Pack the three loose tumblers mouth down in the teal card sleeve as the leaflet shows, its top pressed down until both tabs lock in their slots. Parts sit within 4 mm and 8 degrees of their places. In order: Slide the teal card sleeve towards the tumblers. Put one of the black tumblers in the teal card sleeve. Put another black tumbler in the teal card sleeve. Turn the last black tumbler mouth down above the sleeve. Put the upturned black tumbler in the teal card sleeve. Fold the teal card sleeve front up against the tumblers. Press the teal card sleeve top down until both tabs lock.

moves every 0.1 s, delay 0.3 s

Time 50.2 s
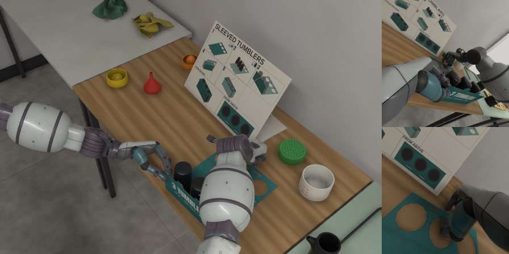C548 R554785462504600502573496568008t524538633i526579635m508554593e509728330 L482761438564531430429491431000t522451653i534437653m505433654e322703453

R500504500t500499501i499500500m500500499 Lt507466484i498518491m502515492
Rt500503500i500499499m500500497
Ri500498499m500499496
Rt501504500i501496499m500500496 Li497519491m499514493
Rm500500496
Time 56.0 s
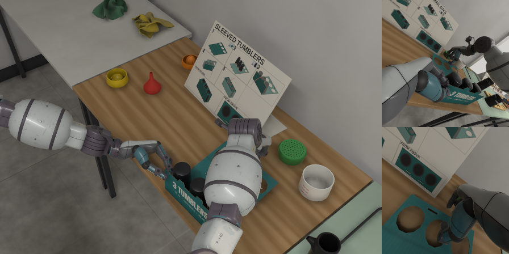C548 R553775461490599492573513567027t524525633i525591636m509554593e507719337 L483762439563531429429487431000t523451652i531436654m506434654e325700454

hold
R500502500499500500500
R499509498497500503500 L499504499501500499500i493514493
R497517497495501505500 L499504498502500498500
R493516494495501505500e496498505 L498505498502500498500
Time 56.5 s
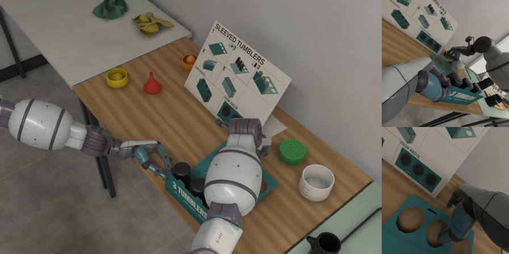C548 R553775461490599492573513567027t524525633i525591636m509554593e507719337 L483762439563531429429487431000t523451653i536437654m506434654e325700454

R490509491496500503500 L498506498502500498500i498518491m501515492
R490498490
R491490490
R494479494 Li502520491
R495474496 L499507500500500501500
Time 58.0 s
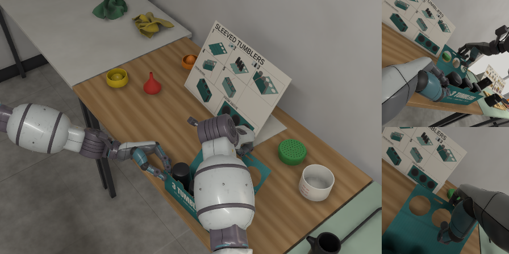C548 R536750445501600500574500567029t524525633i524593635m509555593e521721316 L482762438565531430428493431000t523450653i532435654m505433654e322705453

R477494480506499493500e508507476
R478499480509500490500i500497499e506513474 Lt499468485i497518492
R477505480511500488500m500499500e504517472
R477509480511500487500e502518472
R478514480511500487500i500498500e499520474
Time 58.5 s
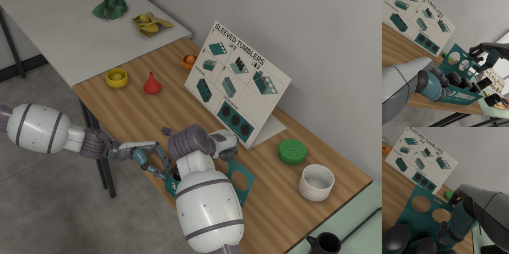C548 R524741433510599509573486567028t524525633i525591635m509555593e526723305 L482762438564531430428493431000t523450653i532435654m505433654e322705453

R480517482511500488500e497522475
R482518484511500488500m500500501e496522477
R484517485511500487500e495521479
R485517487511500487500i500499500m499501501e494521482
R487518489511500488500e493520484
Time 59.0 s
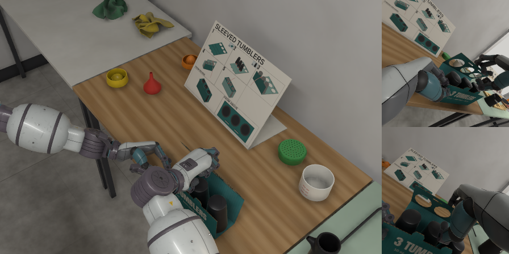C548 R512745423534589531566454560027t524525633i525591635m509554592e527732290 L482762438565531430428493431000t523450653i532435654m505433654e322705453

R488519490509500490500 Li497519491m502515492
R489519490506500493500
R490519491i499500500
R491516493m501500500
R495511496
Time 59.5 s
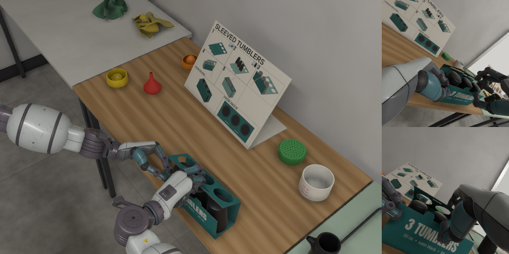C548 R505752417551572547553431549027t524525633i525591635m508554593e524743280 L482762438565531430428493431000t523450653i532435654m504433654e322705453

Lt499468485m504516492
hold
hold
R501501501i500501500 Lm497512494
hold
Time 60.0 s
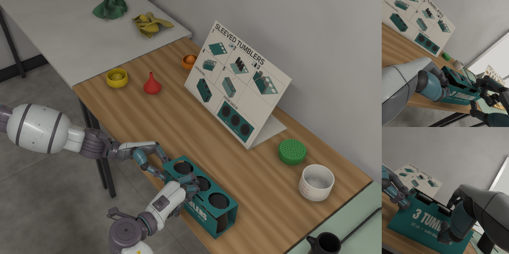C548 R502757414552571548552429548028t524525633i525591635m509555593e522748277 L482762438565531430428493431000t523450653i532435654m508434654e322706453

hold
Ri500499500 Lm498514493
hold
hold
R500502500 Lm501515492
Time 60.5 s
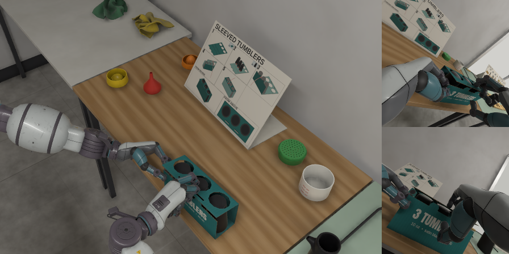C548 R502757414552571547552430548028t524525633i525592635m509555593e522748277 L482762438565531430428493431000t523450653i532435654m508433654e322705453

R498503499e501498500
R497503497
R498504498
R499506500 Lm503516491
R500506500
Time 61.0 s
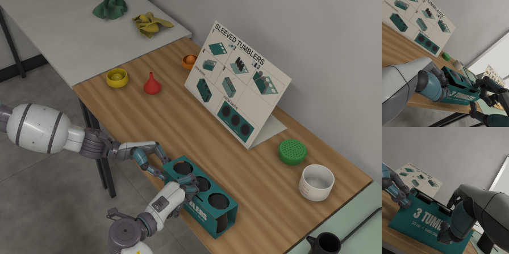C548 R501757413552571548552429548028t524525633i524592635m509555593e522748277 L482761438565531430428493431000t522450653i531436654m504434654e322705453

R500506500
R500506499 Lm499514493
R499506499
R499506499
R499506500
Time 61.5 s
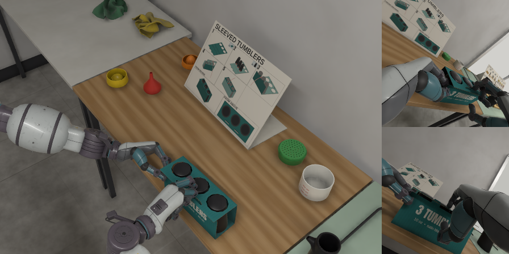C548 R501760413552571547552430548028t524525633i524592635m509555593e521749277 L482762438565531430428493431000t523450653i532436654m509434654e322705453

R499506499
R500506499i500498499
hold
R501504501i500495499
hold
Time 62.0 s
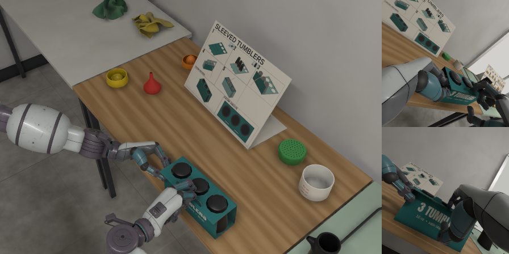C548 R500762412552571548552429548029t524525633i524594635m509555593e520750276 L482762438564531430428493431000t523450653i532436654m507433654e322705453

hold
R502501502i500494499
R504497503e503495503 Lt499471487i497518492m500513493
R504492503e504493504 Lt499486495i498508497m500506497
R502487502i500498500e504493503 Lt501500500i501500500m499500500
R500482498i500502501e504493501 L500504500t500501500i503500500m500499500
R501480493i499503501e505492497 L500502500i501499500m500499500
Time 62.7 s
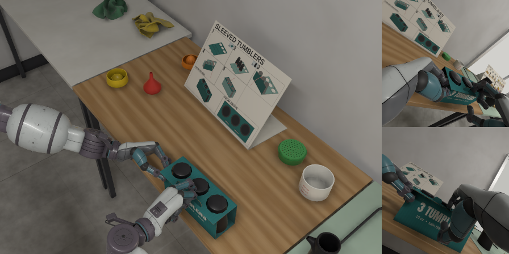C548 R500762412552571548552429548027t524525633i525590634m509555593e521750276 L482762438564531430428493431000t523450653i530435654m507433654e322705453

R504481482e508490486 L500499499t499500500i501499500
R508483470500500499500e510488472 L499499498t499501500i501498500m500498500
R511484462i500501500e510486462 L494499504t499503499i501496499m500496499
R513484459e510484457 L487499513m501496499
R513484458e509482455 L481498517i500497500m500498500
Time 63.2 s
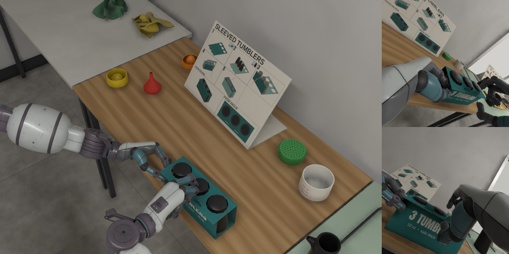C548 R502752409552571547553430548028t524525633i525591635m509555593e524745274 L482762438564531430428492431000t523453653i531433655m507432655e322705453

R512484459e507480454 L478497517t499502501i499497501m499498501
R512485462e504479457 L473489514t499505501i498494501m499495501
R511486465e503480460 L465483510t499508500i498491500m499492500e467483492
R509489471e501484467 L460480507t500510500i499489500m499490500e463482490
R506492479e500487475 L460479507t500511500i499489500m499489500e464480489
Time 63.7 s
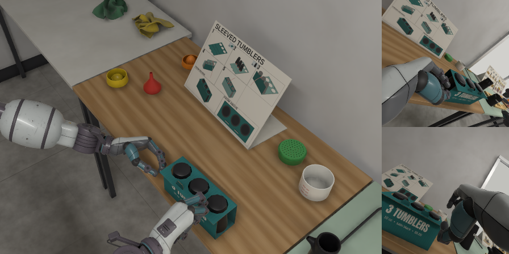C548 R509743387552571548552429548028t524525633i525592635m509555593e529736251 L474761444565531430428493431008t522456653i532429654m507427654e316701452

R503496488 L467483506t500511500i500489500m500490500e472482490
R502499496 L476488505m500493500
L487494503i500496500
hold
hold
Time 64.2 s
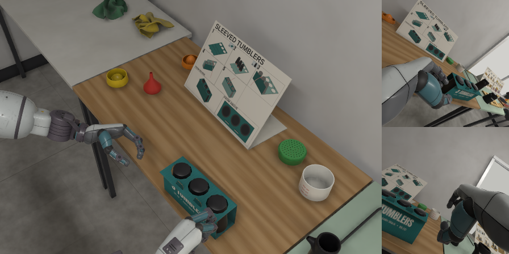C548 R513738373552571548552429548028t524525633i525592635m509555593e530728235 L454751448565531431429493430037t521470653i530413654m506413655e298691446

hold
hold
hold
hold
hold
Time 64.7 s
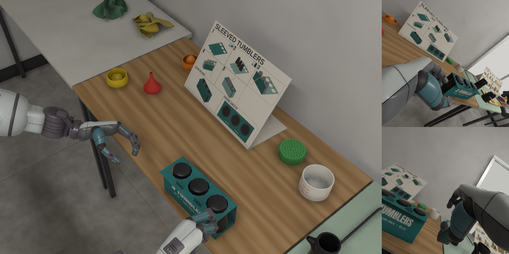C548 R513738373552571547552429548028t524525633i525592635m509555593e530728235 L451750448564531430428492431044t521474653i530410654m506409655e295689445

hold
hold
hold
hold
hold
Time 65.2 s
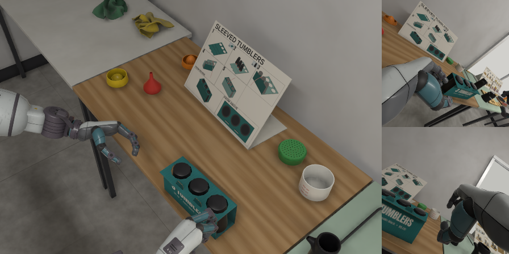C548 R513738373553571547552429548028t524525633i525592635m509555593e530728235 L451749448564531430428492431044t521474653i530410654m506409655e295689445

hold
hold
hold
hold
hold
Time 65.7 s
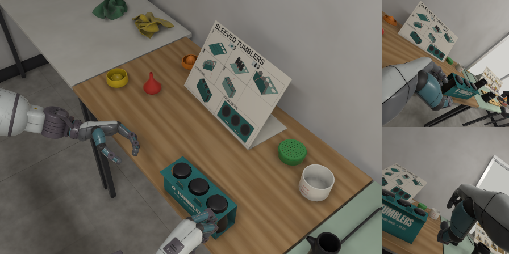C548 R513738373553571547552429548028t524525633i525592635m509555593e530728235 L451749448564531430428492431044t521474653i530410654m506409655e295689445

done
